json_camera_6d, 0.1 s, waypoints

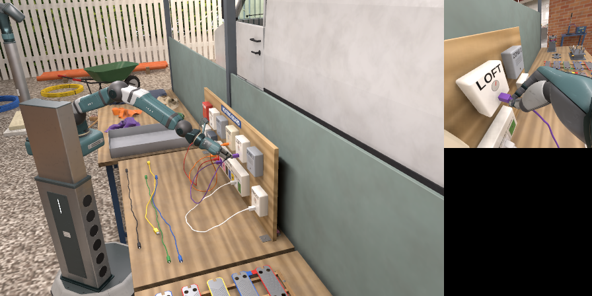R 34 36 1601, 74 45 49, 36 35 -87, 0, tips 15 37 125, 16 53 126, 7 44 69. Base. Camera 964, -4 -91 -40
{"arm": {"position": [0.034, 0.036, 1.601], "rotation": [0.564, -0.820, -0.100, 0.358, 0.351, -0.865], "gripper": 0.000, "thumb": [0.015, 0.037, 0.125], "index": [0.016, 0.053, 0.126], "middle": [0.007, 0.044, 0.069]}, "base": [0.000, 0.000, 0.000]}

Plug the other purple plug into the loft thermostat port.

{"arm": {"position": [0.038, 0.030, 1.604], "rotation": [0.559, -0.822, -0.107, 0.354, 0.353, -0.866], "gripper": 0.000, "thumb": [0.018, 0.062, 0.115], "index": [0.021, 0.028, 0.115], "middle": [0.007, 0.044, 0.067]}, "base": [0.000, 0.000, 0.000]}
